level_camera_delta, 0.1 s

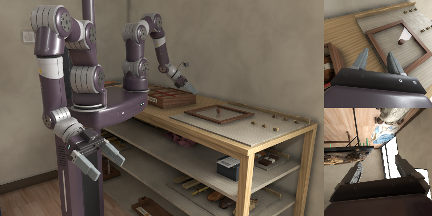R -144 355 723, 75 50 -44, 50 2 87, 94. L 189 317 1640, 78 63 3, 3 1 -100, 54. Base. Camera 1277, 0 25 97, 100 -1 0

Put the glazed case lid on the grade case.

R500500500 L543501460500507497500 B500500500
